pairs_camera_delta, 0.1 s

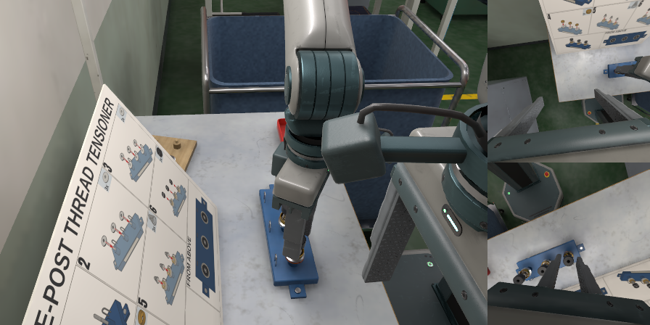R 80 113 601, -2 75 66, -43 59 -68, 38. L 129 143 313, -2 75 66, -10 -66 75, 128. Base. Camera 555, 2 -75 -66

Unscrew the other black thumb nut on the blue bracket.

R: position x=+0 y=+2 z=+2 rotation rx=+0.0 ry=+0.0 rz=+0.1 | L: position x=+0 y=+0 z=+0 rotation rx=-0.1 ry=+0.0 rz=+0.0 | base forward=+0 left=+0 turn_left=+0.0
